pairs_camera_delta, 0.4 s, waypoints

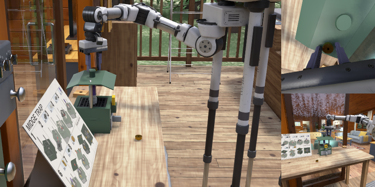R -197 -108 1673, -1 94 34, -79 20 -58, 37. Base. Camera 1504, 1 -94 -34

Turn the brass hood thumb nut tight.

position x=+1 y=+0 z=-1 rotation rx=+0.8 ry=-52.1 rz=-18.7 | base forward=+0 left=+0 turn_left=+0.0
